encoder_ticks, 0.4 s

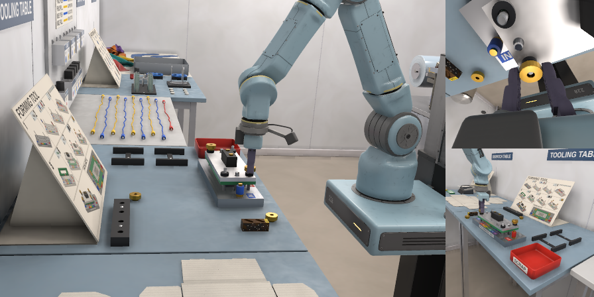R joints -10 22 -1 125 -9 37 10, 450 65 88, 0 0 -100, -20 -98 0, 26. Torso joints 511. Base. Camera 748 1255 480, -18 -94 -27, -98 17 7
1929,2302,2033,3474,1951,2474,2166,26,511,0,0,2048

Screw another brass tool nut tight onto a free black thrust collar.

1806,2321,1862,3458,2071,2490,2646,0,511,0,0,2048
